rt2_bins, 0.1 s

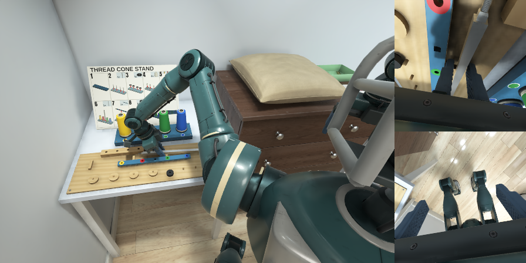R 352 -21 1063, 0 0 -100, 0 -100 0, 110. L 216 561 788, 26 -31 -91, 77 64 0, 21. Base. Camera -216 168 1417, 66 35 -66, 50 -87 4

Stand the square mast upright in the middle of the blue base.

0 128 128 128 128 128 128 0 128 128 128 126 127 128 255 128 128 128
